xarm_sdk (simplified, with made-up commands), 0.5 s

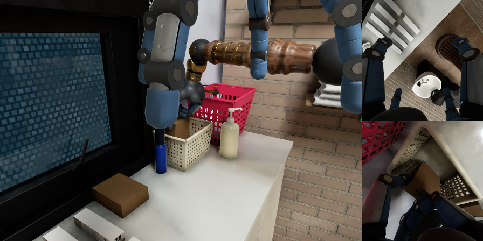R 1016 -217 1242, 32 1 -95, -2 100 0, 100, tips 0 -56 184, -26 0 110, 0 64 184, 14 0 140. L 616 286 1518, 0 0 -100, 0 -100 0, 195, tips 0 110 179, 110 0 179, 0 -110 179, -110 0 179. Camera 521 516 1561, 52 -78 -34, -83 -55 0
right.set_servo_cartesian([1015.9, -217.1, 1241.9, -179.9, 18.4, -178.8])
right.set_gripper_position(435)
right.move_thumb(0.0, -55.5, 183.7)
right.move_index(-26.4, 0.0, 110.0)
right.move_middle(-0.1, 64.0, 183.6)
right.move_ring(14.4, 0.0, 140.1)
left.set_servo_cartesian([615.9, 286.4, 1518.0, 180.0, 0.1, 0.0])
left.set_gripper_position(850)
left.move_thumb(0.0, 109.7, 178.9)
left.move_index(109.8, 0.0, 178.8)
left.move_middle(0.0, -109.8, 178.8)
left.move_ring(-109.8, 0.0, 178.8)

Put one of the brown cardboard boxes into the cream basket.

right.set_servo_cartesian([1015.8, -216.2, 1217.2, -180.1, 18.6, -178.9])
right.set_gripper_position(372)
right.move_thumb(0.0, -49.6, 182.7)
right.move_index(-25.9, 0.0, 113.7)
right.move_middle(-0.3, 55.9, 182.6)
right.move_ring(18.3, 0.0, 133.2)
left.set_servo_cartesian([614.6, 288.1, 1518.2, 180.0, 0.1, 0.0])
